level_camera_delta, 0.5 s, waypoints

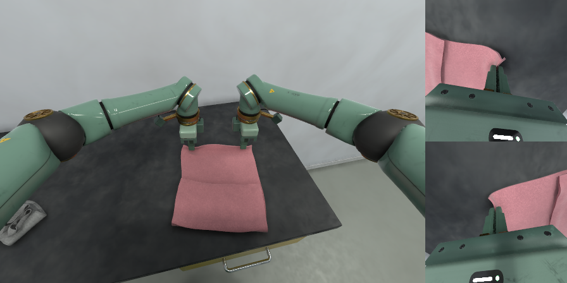R 108 486 409, 0 100 -5, 2 -5 -100, 3. L -74 486 404, -1 100 -3, -3 3 100, 3. Base. Head 0 49. Camera 1364, 0 75 66, 100 0 0

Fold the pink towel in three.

R499426412513491498497 L500429418513510501497 B500500500 E500500
